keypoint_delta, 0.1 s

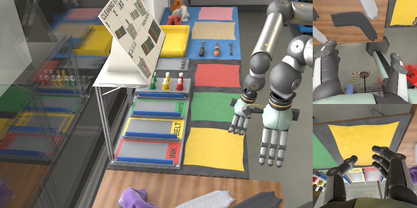R 268 967 1161, -25 97 4, -17 -1 -99, 36, tips 0 -28 145, 23 26 146, 0 26 147, -23 26 147. L 291 725 790, -1 100 7, 26 -6 96, 126, tips 0 76 145, 23 -74 147, 0 -74 147, -23 -74 147. Base. Camera 1097, -4 58 81, 100 7 0

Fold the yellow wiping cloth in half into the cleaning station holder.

R500500500501500504499500496t500500500i500500500m500500500r500500500 L498506485488490515505507513 B500500500
